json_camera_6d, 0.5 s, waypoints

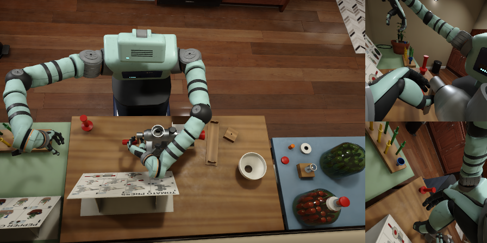R -490 103 1148, 25 65 72, -9 -73 68, 39, tips 12 13 104, 18 65 106, 3 65 106. L -206 80 1325, -4 -55 83, 100 5 8, 17, tips 13 -24 104, 18 -54 105, 4 -54 105. Base. Camera 2173, 12 -38 -92
{"right": {"position": [-0.490, 0.103, 1.148], "rotation": [-0.965, 0.230, 0.124, -0.086, -0.729, 0.679], "gripper": 0.039, "thumb": [0.012, 0.013, 0.104], "index": [0.018, 0.065, 0.106], "middle": [0.003, 0.065, 0.106]}, "left": {"position": [-0.206, 0.080, 1.325], "rotation": [0.087, -0.830, -0.550, 0.995, 0.050, 0.082], "gripper": 0.017, "thumb": [0.013, -0.024, 0.104], "index": [0.018, -0.054, 0.105], "middle": [0.004, -0.054, 0.105]}, "base": [0.000, 0.000, 0.000]}

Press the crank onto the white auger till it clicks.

{"right": {"position": [-0.491, 0.103, 1.148], "rotation": [-0.966, 0.229, 0.123, -0.087, -0.729, 0.679], "gripper": 0.039, "thumb": [0.012, 0.013, 0.105], "index": [0.018, 0.064, 0.106], "middle": [0.003, 0.065, 0.106]}, "left": {"position": [-0.206, 0.079, 1.329], "rotation": [0.087, -0.831, -0.550, 0.995, 0.050, 0.082], "gripper": 0.017, "thumb": [0.013, -0.024, 0.104], "index": [0.018, -0.055, 0.105], "middle": [0.003, -0.055, 0.105]}, "base": [0.000, 0.000, 0.000]}
